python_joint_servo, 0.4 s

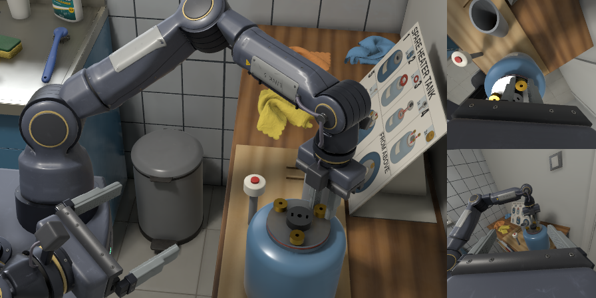R joints 5 -34 -12 143 67 56 81, 300 -138 1173, 63 77 -14, 74 -64 -21, 110. L joints 10 55 52 69 122 -88 91, 566 105 980, 0 0 -100, 75 -66 0, 25. Torso joints 504. Base. Camera 448 -664 1773, -6 75 -66, 100 10 2
right.servo_j([0.090, -0.598, -0.214, 2.493, 1.174, 0.972, 1.407])
right.gripper.move(0.110)
left.servo_j([0.177, 0.969, 0.906, 1.205, 2.135, -1.529, 1.587])
left.gripper.move(0.025)
torso.move(0.504)
base.move(0.000, 0.000, 0.000)

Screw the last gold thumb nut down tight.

right.servo_j([0.090, -0.598, -0.215, 2.494, 1.174, 0.972, 1.406])
left.servo_j([0.211, 1.028, 1.026, 1.200, 2.033, -1.589, 0.703])
left.gripper.move(0.020)
